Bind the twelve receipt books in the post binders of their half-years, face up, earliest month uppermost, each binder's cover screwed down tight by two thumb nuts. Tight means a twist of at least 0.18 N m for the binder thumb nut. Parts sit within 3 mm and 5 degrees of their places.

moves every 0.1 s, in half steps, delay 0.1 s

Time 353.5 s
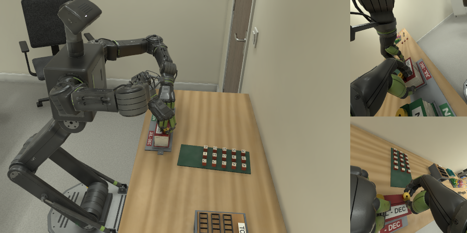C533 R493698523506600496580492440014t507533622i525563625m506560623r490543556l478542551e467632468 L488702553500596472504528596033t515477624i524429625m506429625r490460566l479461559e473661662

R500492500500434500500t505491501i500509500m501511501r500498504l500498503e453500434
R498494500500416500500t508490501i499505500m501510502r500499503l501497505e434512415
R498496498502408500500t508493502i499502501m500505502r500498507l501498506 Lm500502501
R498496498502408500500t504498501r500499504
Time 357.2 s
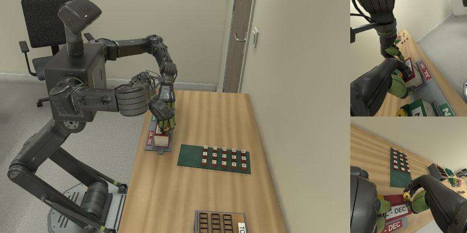C533 R493698523506600495579492439011t508533623i525562625m505558624r490543556l478542551e468632468 L488701553500596472504528596033t515477624i524429625m506429625r490460566l479461559e473661662

R502494502502480500500t500497500i500503500m500503500r500499500 Lm501500502
R502492502502456500500t501496500i500505500m500505500
R500492502502430500500t505491501i499509500m500511501r500500502l500499501
R498494500502414500500t508491501i499506500m500512501r500499506l501497504e430512411
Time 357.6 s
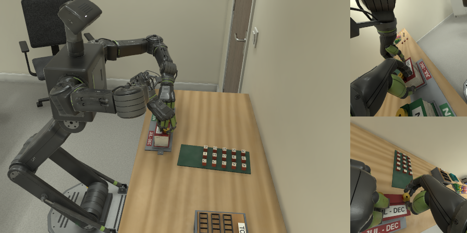C533 R494698523507600496587492451019t507529623i525565625m506562624r490542556l478542551e465632464 L488701553500596472504528596033t515477624i524429625m507429626r490460566l479461559e473661662

R498494498502406500500t507494501m500507501r500499505l501498506
R498496498502406500500t504499501l500500504 Lm499501501
R500498500502422498500m500499500r500500502l500500502e429524435
R500502500502442498500r500500502l500500502
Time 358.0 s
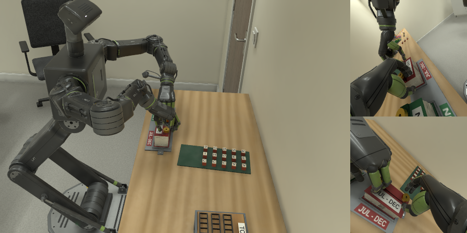C533 R494697523506600501599494514035t515521624i524571625m506572625r490541561l478540556e449637446 L488701553500596472504528596033t515477624i524429625m507429626r490460566l479461559e473661662

R500502502502466498500r500500502
Ri499500500r500500502
R500498500r500500502l501500501
Rr500500502
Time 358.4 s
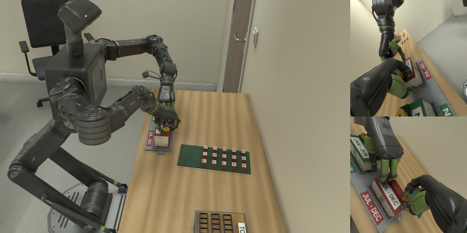C533 R494697524507600503591492541033t515523625i524571625m506571625r490541564l478540558e443639441 L488701553500596472504528596033t515477624i524429625m506429625r490460566l479461559e473661662

Rt500507500i500494500m500495500l501499501
R500500500500502500500t500512500i500489500m500489500 Lm500500501
R500502500t500504499i500499500m500499500
R500502500500502500500t501513496i499496498m500496498r500500499l500500499
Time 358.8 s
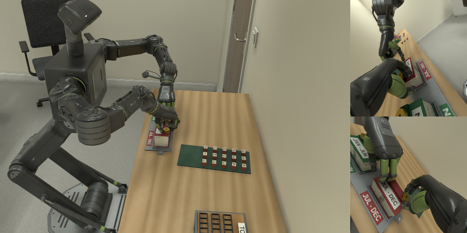C533 R494697523507600503591492540024t515527625i524565626m506566625r490541566l479539559e442639441 L488701553500596472504528596033t515477624i524429625m506429625r490460566l479461559e473661662

R500502500t502524491i499492497m500493496r500500497l500500497
R500500502500502500500t504532486i498486495m500487494
R502498502500504500500t504530488m500490496r500500497l501500497
Rt505530488i498485495m499489496r500500497l501501497
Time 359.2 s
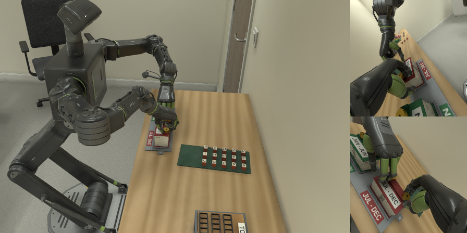C533 R494698523507600503592492539017t514531623i523564625m506562623r490540563l479539557e442639441 L488702553500596472504528596033t515477624i524429625m506429625r490460566l479461559e473661662

R502500502500504500500
R502500502500518500500r500500497l500500498
R500500502500534500500t506530487l500500498 Lm500500502
R500500504498550500500r500501497e546482536
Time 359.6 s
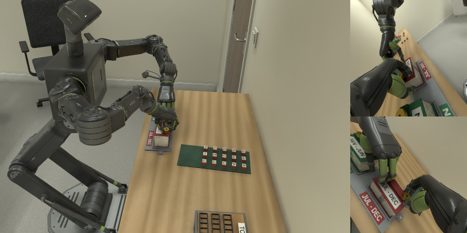C533 R494698523507600503594493533016t513532624i524563625m505561623r490540560l479540554e444639442 L488702553500596472504528596033t515477624i524429625m506429625r490460566l479461559e473661662

R502502502498562500500
R502502502498570500500t510529487i497485494m500490495l500501499 Lm501500502
R504500500498572500500r499501499e568478571
R504500498498572500500
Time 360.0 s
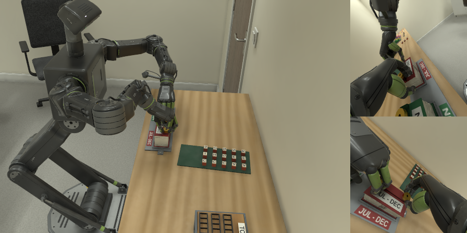C533 R493698524507600500599493493014t509533623i525562624m505562624r490541557l479540552e455636451 L488701553500596472504528596034t515477624i524429625m506428625r490460566l479461559e473661662

R504500496498570500500t514529488i496487496m500488495r500501499l500501499
R502500494498560500500e541494558
R502500494498546500500t516530487r500501499e526486547 Lm500502501
R502502494500528500500
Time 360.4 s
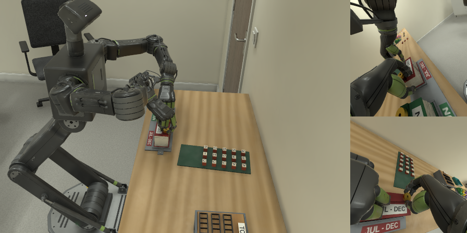C533 R493698524506600496586493449015t510532623i525562624m505562624r490542556l478541551e466633465 L489701553500596472504528596034t515477624i524429625m507428626r490460566l479461559e473660662

R502502494500512500500
Lm499503501
hold
Rt511524491i497489496m500491496
R502500494t504508498i499496499m500497499
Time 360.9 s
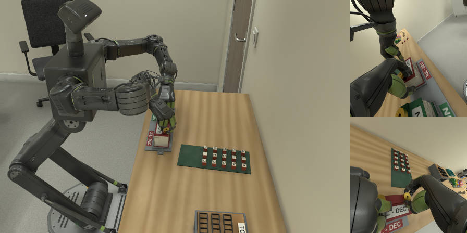C533 R493698524506600496579493440015t511532623i525562624m505562624r490543556l478541551e467632468 L488701553500596472504528596034t515477624i524429625m506428626r490460566l479461559e473661662

R502498494500500500500t500499500i500501500m500501500 Lm500504500
R502496494500482500500t500497500i500503500m500503500e485492481
R500494494500458500500t501496500i500506500m500505500
R500494496500432500500t503493500i499508500m500507501r500500503l500500503
R498496498502414500500t503494500i499505501m501505501r500499504l500499503e430514409
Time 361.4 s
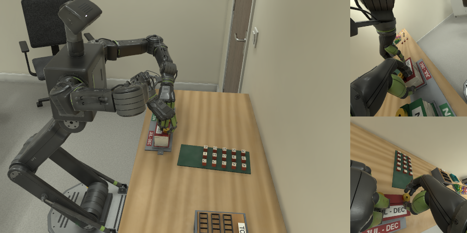C533 R494697523506600496587493452023t511527624i525565625m505565624r490543556l478541551e464631464 L488702553500596472504528596033t515477624i524429625m506429625r490460566l479461559e473661662

R498496500502406500500t503496500m501503501r500498507l501498506
R498494500502408498500t502500501r500499504l500499503
R500498500504422498500r500501503l500500503
R500502500504442498500i500501500m500501500r500500502l500500502e448518458
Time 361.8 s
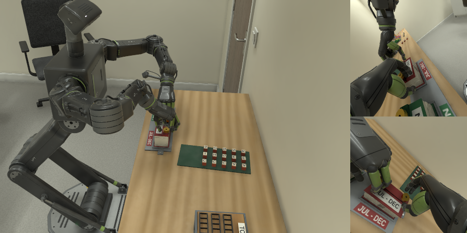C533 R494697523507600500599493514034t515521624i524570625m506570625r490541562l478540556e449635446 L488702552500596472504528596033t515477624i524429625m506430625r490460566l479461559e473661662

R500502502502468498500t500501500
R500498502
R500498502500498500500r500499502l501500501
hold
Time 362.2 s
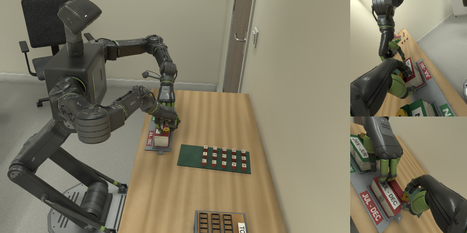C533 R494697523507600503591492540033t515523625i524571626m506571625r490541564l478540558e442638441 L488702552500596472504528596033t515477624i524429625m506430625r490460566l479461559e473661662

hold
R498502502t500507500i500494500m500495500l500499501
R498504502500502500500t500504499i500497500m500499500 Lm500502502
Rt501514496i499493498m500494498r500500498l500500499
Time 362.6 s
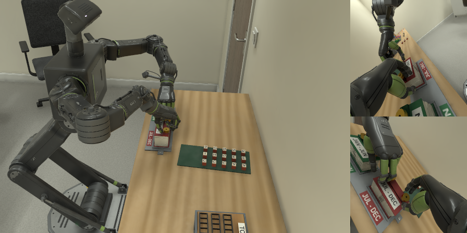C533 R494697523507600503591492541031t515524625i524570626m506570625r490540566l479539559e442638441 L488702552500596472504528596033t515477624i524429625m506429625r490460566l479461559e473661662

R498502500500504502500t500500499i500494500m500496500r499500500l501500500
R500500500t500497501i500496501r500500501 Lm500501501
R502496502500502500500i500503500m500498501r500500501l500500501
R500498502m500496501
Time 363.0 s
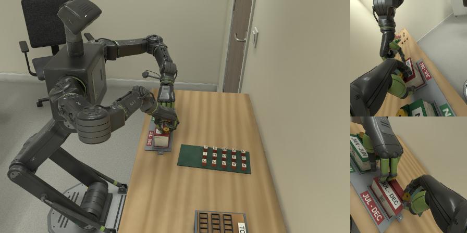C533 R494698523506600503592493539022t515527624i524564626m506565625r490540566l479539559e443638441 L488701552500596472504528596033t515477624i524429625m506430626r490460566l479461559e473661662

R498500500500506500500m500496500
R498500500500518500500t501509498i500495500m500498499l500500499
R498500502498532500500t502522494i499488498m500493496r500500497l500500497
R498500502498548500500t503532488i498483495m499488493l501500497
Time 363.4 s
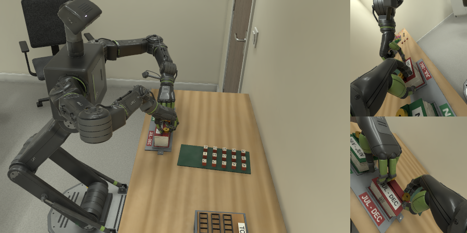C533 R494698523507600503594493533022t515527624i524566625m506562625r490540566l479539560e444638442 L488701552500596472504528596033t515477624i524429625m506429625r490460566l479461559e473661662

R498498502498562500500t503528489r500500497e556478549
R500498502498568500500t505529488i497484494m499487494r500500497l501501497
R500498500498570500500t507525490i497486495m500489495
R500498498498570500500t510527489m500488494r500500497e560484575
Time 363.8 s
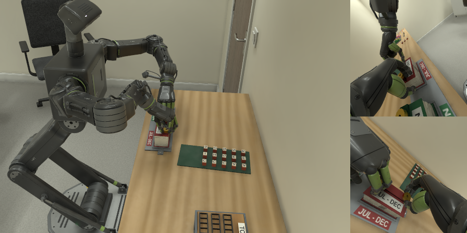C533 R494698523507600500599493492015t510532623i524562625m505561624r490540562l479539556e455635452 L488702553500596472504528596033t515477624i524429625m506429625r490460566l479461559e473661662

R500498498498568500500t513528488i498487495m500486493r500500497l500500498
R500498500500558500500i498486495m500488495l500500498
R500498500500544500500t515527489m500490496r500501497l500500498
R500498500500526500500
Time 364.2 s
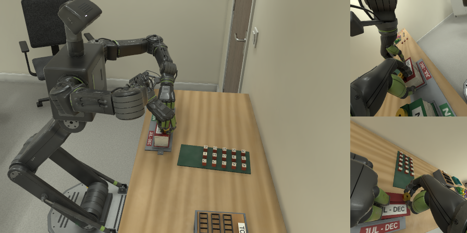C533 R494698523506600496585493448011t506534622i525561624m506559623r490540559l479540553e466633465 L488702553500596472504528596034t515477624i524429625m506429625r490460566l479461559e473660662

Rt518526489i496485494l500501499e505492514
hold
R502496504500500500500t518525489i496484494m500494497r499501499l500501499
Rt513519493i497488496m500496498r500501499 Lm500500502
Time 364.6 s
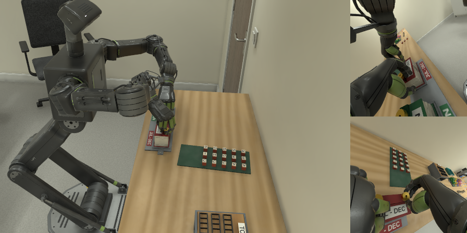C533 R493698522506600495578492438009t509535622i525562625m506555622r490541557l478541552e467632468 L488701552500596472504528596033t515477624i524429625m506430625r490460566l479461559e473661662

R504496506t504506499i499496499m500500499r500501500
Rt499499500i501501500m500503501r500499501l500499501 L498512504
R504494506t499497500i501503500m500505501 L498510504
R504490506500492500500t500495500i500505500m500506501 L498506502m500500502
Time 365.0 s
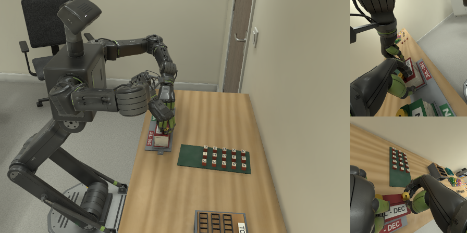C533 R493698522506600495578492438011t508534623i525563625m506555622r490541557l478541551e467632468 L488701552500596472504528596033t515477624i524429625m506430625r490460566l479461559e473661662

R502478504502462500500t505490501i499508500m500513502r500500502l501499502 L498484502
R500468504502428500500t508490501i499505500m501514502r500501505l501498503 L498460504504498502500m500500501
R493470514502408496500t509492501m501510502r500500505l501499505e434498419 L499444514504478500500
R485482531502402494500t504498501m500503501r500500503 L501450530506456500500m500500499
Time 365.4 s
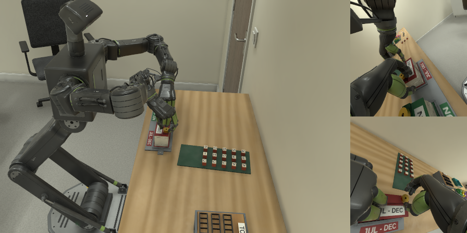C533 R494695524506600497592493461031t511524623i524570625m506568624r490541560l479539554e462631461 L489698553499596474503526596033t515477624i524429625m506429627r490460566l479461559e473658662

R483490553502406490500t501501501r500500502 L504470550508440502500
R483496569503410488500m500499500r500500502l500500502 L507488564508430504500m500500499e462482544
R482500587505410488500m500499500r500500502 L512498576508420504500e464504540
R481500607509402488500r500500502l500500502e512514505 L518500587510406506500e471504531
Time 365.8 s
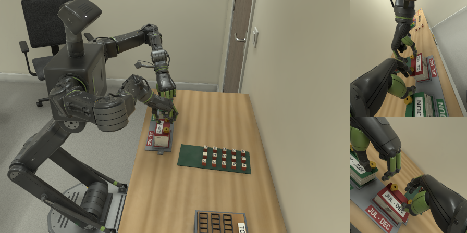C533 R492692534513599504595487528034t515522624i524570625m506572625r490541564l479539558e453634450 L490691563508598480465521591033t515477624i524429625m506430626r490460566l479461559e466649670

R481500607511404489500e523504519 L520496585508404508500e485494515
R486498583512422493500 L517496565506418506500e502488498
R491498561510438496500e517474527 L512496547506432506500
R492498548508444498500e520466539 L510498540504440506500
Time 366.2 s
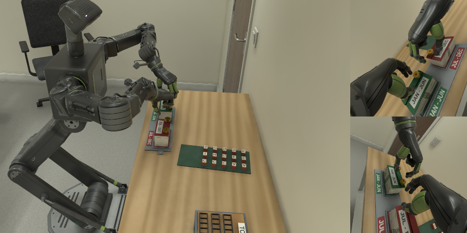C533 R489692555513598517558479579033t515522625i524570625m506571625r490541565l479539560e457635453 L494691580512599492416515552033t515477624i524429625m506429626r490460566l479461559e462649674

R498506534506452498500e521490529 L508498534504444506500
R503516518504460498500e520538507 L505500526502446506500
R502522508504462498500e520580493 L505498520502446504500e530478460
R500526504502462500500e520600493 L505498516502448504500e530480458
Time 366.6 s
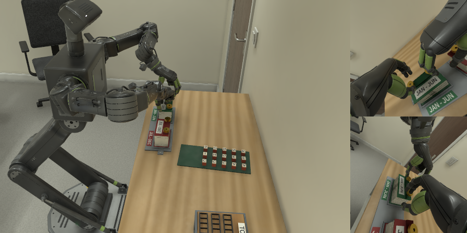C533 R488694563506597524526475593033t515522625i524570625m506571625r490541565l479539560e461634458 L496691588510599498401510513033t515477624i524429625m506429626r490460566l479461559e467647669

R496526502502470500500e514584499 L503502512502438504500e537474444
R496528500502484498500e508548502 L500514508502418504500e546450416
R496528500 L500522504502406502500e541424398
R496522498 L500524500502406498500e531424394
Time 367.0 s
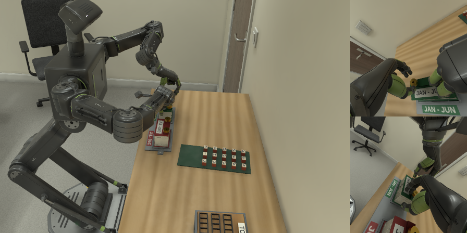C533 R488700563501597526506474596033t515522625i524570625m506571625r490541565l479539560e464650458 L497693591507600502406507465033t515477624i524429625m506429626r490460566l479461559e474640657

R496514498 L498518500502428498500e516446419
R498514498i499500500 L498508500502466500500
L500502502500490500500
hold
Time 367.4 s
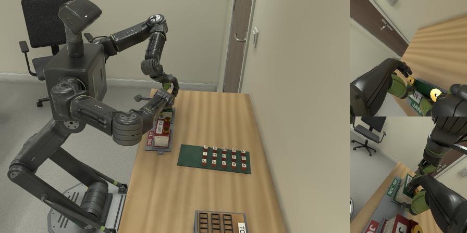C533 R488702563502596528505472596034t515522625i524571625m506572624r490541565l479539560e464651457 L497697591505600506434508425033t515477624i524429625m506429626r490460566l479461559e478628641

Rm501499502
Ri500499501 Lt500495500i500504500m500506499
L498502502500502500500i500510500e498494500
L498506502500504500500t500495500m500506500e498492500
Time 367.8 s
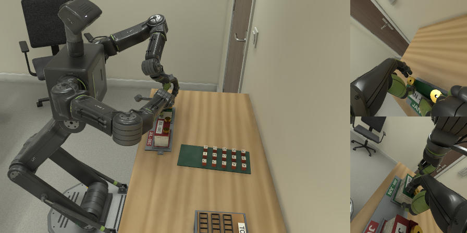C533 R488702563502596528505472596034t515522625i524571625m507571625r490541565l479539560e464651457 L497697591505600506435508424031t515476624i524430625m506431626r490460566l479461559e478629641

L498502502498504500500t499495500i500505500m500505500e496492502
Lt500497499i499501500m500501500
Ri499499499 L498500502500504500500t501485496i498507498m500505498r500500498l500500498
Rm499498501 L498500502500506500500t503475491i498513496m499510495r500500497
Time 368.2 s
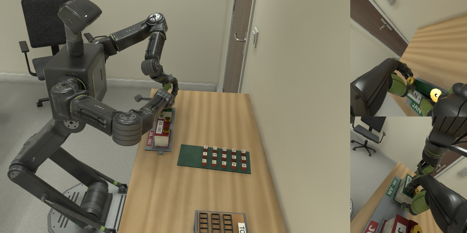C533 R488702563502596528506472596034t515522625i524571626m507572625r490541565l479539560e464651457 L497698592505600505434508426020t515472625i524437626m506437625r490460566l479461559e478627641

L498500502500524500500t503471488i498515494m499512494l501500497
L498500502500546500500t503470488i498517494m499513494r500500497
R496514500i501501500 L500500504500570500500r500500497l501499498
L500500506498590500500t502472489l500500498e451502595
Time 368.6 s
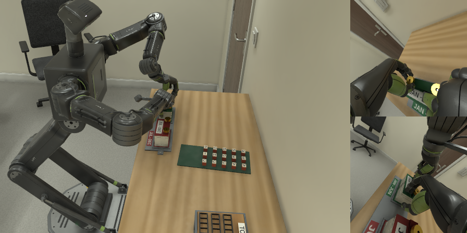C533 R488702563502596528505472596034t515522625i523570625m506572625r490541565l479539560e464651457 L497698591506600505421508439016t516469624i525438625m505439624r490460563l479461557e476627645

L500500506498602500500r500500497l500500498
Rm500497501 L500500504500604500500t502473489i496513495m501510496l500500498
L500500504500598500500t501475490m501509496r500499497l500499498e421532604
L500500504498594500500t501477492i497512496m500509497l500499498
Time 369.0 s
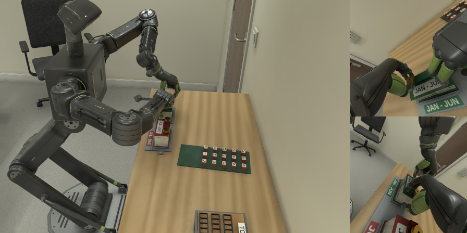C533 R488702564502596528505472596034t515522625i524571625m506571625r490541565l479539560e464651457 L497698592507600500400507504015t516469624i525439625m505439624r490460559l479460554e464630667

L500500502498586500500t500478492r500499498l500499498
Rm500498502 L500500502498574500500r500499499
L500500502498566500500t499479493m501509496r500499499l500499499e471502521
L502500502498564500500t499481493r500499499
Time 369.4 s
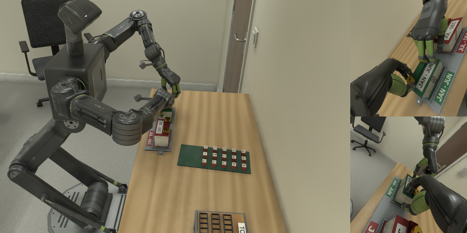C533 R488701564503596528505472596033t515522625i524571625m506571625r490541565l479539560e464651457 L497698592506600496422507562015t517468624i525438625m505438625r490459557l478459552e451635680

L502500502498562500500r500499499e496518506
L502500500498560500500t499482494m500508497r500499499e506544508
L502500502498562500500t499481494
Rm501499501 L500500502500570500500t499480493m500509496
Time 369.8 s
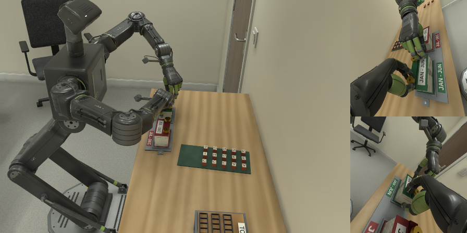C533 R488701564503596528505472596033t515522625i524571625m506571626r490541565l479539560e464651457 L497698592504600493457508590016t517469624i525438625m506438625r490458556l478458551e450639682

L500500500500578500500
L502500500500586502500
L500500500500596502500t499482493
Rm500499501 L500500498498602500500e571516434
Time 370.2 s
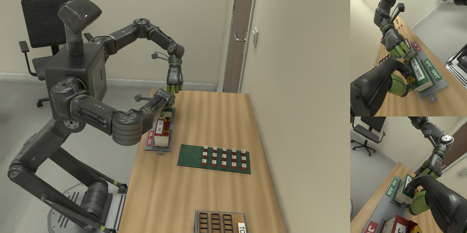C533 R488701564503596528505472596034t515522625i524571625m507571626r490541565l479539560e464651457 L497698592499600493511507599016t516468624i525438626m506438625r490457556l478458551e458645678

L500498498498604500500
L500498498500604500500t499481493e568500413
Rm499499501 L498498498500604500500t498484495i497511496m500507497
Rm499499501 L498498498500594500500t499482494i497513495m500508497
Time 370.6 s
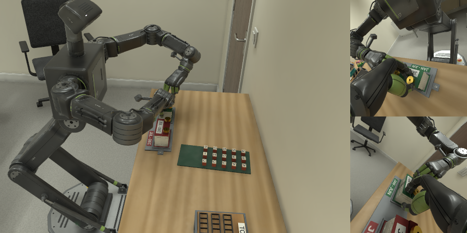C533 R488701564503596528505472596034t515522625i524571625m507571625r490541565l479539560e464651457 L497698592494600494576509565016t516469624i525438626m506438625r490457556l478458551e472648662

L498498500500576500500t499478493i497514495m500510496e533494436
L498498500500550498500t500475491i497515495m499510496
L498498500502522498500t500474490i497515494m499511495
L498498500502506500500
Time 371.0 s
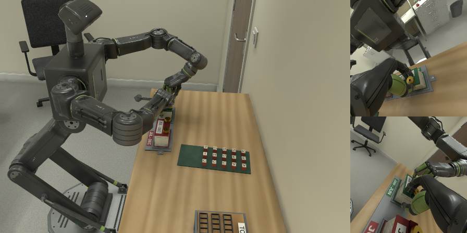C533 R488702564502596528505472596034t515522625i524571625m506572625r490541565l479539560e464651457 L497698592492600498599508515016t516469624i524438625m506438625r490457556l478458551e480647649

Lt499476491m500509496
Rm500498501 Lt499477492i497514495
hold
Lt499478492i497513495m501508497
L496496500t498479493
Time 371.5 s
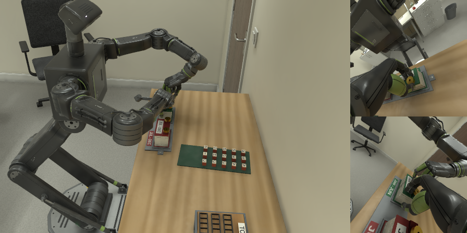C533 R488702564502596528505472596034t515522625i524571625m506571625r490541565l479539560e464651457 L497698592492600499599508512016t516469624i524439625m505439624r490457556l478458551e480647648

Lt498480493m501507497
Lt498480493i498512495
Lt499481493i498512496m500507497
Rm500498502
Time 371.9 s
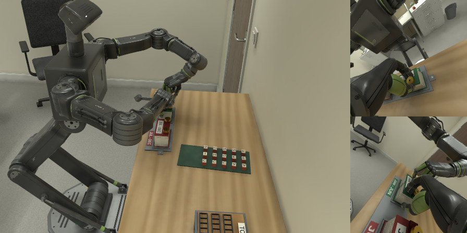C533 R488702564502596528505472596034t515522625i524571625m506571625r490541565l479539560e464651457 L497698592492600499599508513016t515470624i524439625m506438625r490457556l478458551e480647648

Lt499485495i498509497m500505498
Lt499495499i499503499m500502499
L498496500500496500500t500501500i500499500m500499500
Rm499498501 L498496500500476500500t500503500i500497500m500497500
L498496500500452500500t500504500i500495500m500495500
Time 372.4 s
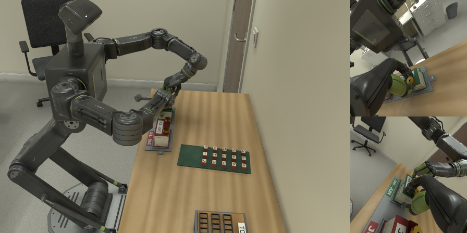C533 R488701564502596528505472596034t515522625i524571625m506571625r490541565l479539560e464651457 L497698592492600499598508516020t516472624i525438625m506438625r490457556l478458551e480647648

L498496502500424500500t500506500i500491500m500492500r500500503l501502502
L498494504500404500500t500505500i499493500r500501503l500501503e450496583
L498496504500394500500t500502500i499496500r500502507l501502506
L498496502500392500500r500501504l500500504e428490588
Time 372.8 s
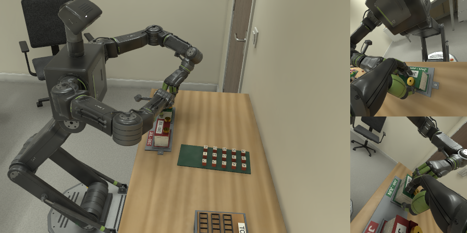C533 R488701564502596528505472596034t515522625i524571625m506571625r490541565l479539560e464651457 L497697592494600495573508568034t515478624i524429625m506430625r490458559l478460553e473647661

Rm500498501 L498498502500392500500l500500502
L500498502500396498500r500500502l500500502
L498498500500406498500e436474549
L498498498500416498500
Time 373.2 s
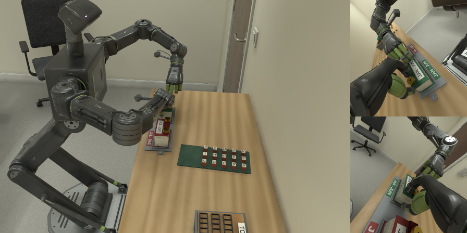C533 R488701564502596528505472596033t515522625i524571625m506571625r490541565l479539560e464652457 L497697592499600493505507600034t515478624i524429625m506429625r490459563l478460557e458646677

L498498498500424500500r500500502l500500501e461462520
L498498498498430500500
L498498498500436500500l501500501
Rm500499501 L496498498500438502500r500501501e496496502
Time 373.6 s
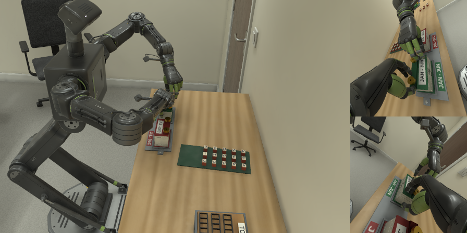C533 R488701564502596528505472596034t515522625i524571625m506571625r490541565l479539560e464652457 L497697592504600493453508588034t515478624i524429625m506429625r490459565l478460559e449638682

L498498496500434500500l501501501e510516498
L500500498500428500500
Rm501499502 L500498498502424500500
L502496498502416500500
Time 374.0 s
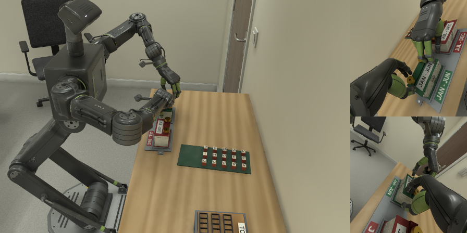C533 R488702564502596528505472596034t515522625i524571625m506571625r490541565l479539560e464651457 L497697592506600496417507555034t515478624i524429625m506429625r490460566l479461560e451639681

L502496496500406498500
L500498496500400498500
L500498496502396500500e586472384
Rm500499501 L500500496502392502500e576470374
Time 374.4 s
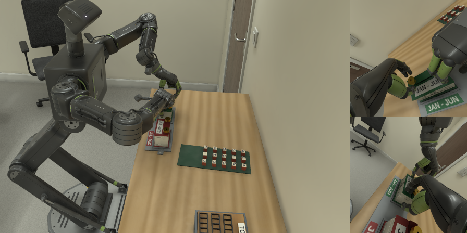C533 R488701564503596528505472596034t515522625i524571625m507571625r490541565l479539560e464651457 L497696592508600499401508490034t515478624i524429625m506429625r490460566l479461560e465635668

L500502498504392502500e552448371
Rm499499501 L498502498504406502500e524430385
L498500500502426500500e506438410
L498498500500454500500
